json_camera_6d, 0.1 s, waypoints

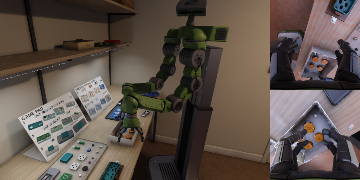R -62 230 1202, -4 94 35, 83 -16 53, 40, tips 18 -28 146, 18 28 146, -18 28 147, -18 -28 146. L -26 291 967, -4 93 36, -100 -1 -8, 125, tips 18 71 147, 18 -70 147, -18 -70 147, -18 71 147. Base. Camera 730, 3 -93 -35
{"right": {"position": [-0.062, 0.230, 1.202], "rotation": [-0.555, -0.311, 0.772, 0.831, -0.164, 0.531], "gripper": 0.040, "thumb": [0.018, -0.028, 0.146], "index": [0.018, 0.028, 0.146], "middle": [-0.018, 0.028, 0.147], "ring": [-0.018, -0.028, 0.146]}, "left": {"position": [-0.026, 0.291, 0.967], "rotation": [0.072, 0.362, -0.929, -0.997, -0.010, -0.081], "gripper": 0.125, "thumb": [0.018, 0.071, 0.147], "index": [0.018, -0.070, 0.147], "middle": [-0.018, -0.070, 0.147], "ring": [-0.018, 0.071, 0.147]}, "base": [0.000, 0.000, 0.000]}

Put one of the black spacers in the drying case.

{"right": {"position": [-0.092, 0.169, 1.361], "rotation": [0.133, -0.353, 0.926, 0.990, 0.079, -0.113], "gripper": 0.039, "thumb": [0.019, -0.027, 0.147], "index": [0.018, 0.028, 0.147], "middle": [-0.018, 0.028, 0.146], "ring": [-0.018, -0.028, 0.146]}, "left": {"position": [-0.026, 0.291, 0.967], "rotation": [0.067, 0.356, -0.932, -0.997, -0.008, -0.075], "gripper": 0.124, "thumb": [0.018, 0.070, 0.147], "index": [0.018, -0.070, 0.147], "middle": [-0.018, -0.070, 0.146], "ring": [-0.018, 0.070, 0.147]}, "base": [0.000, 0.000, 0.000]}
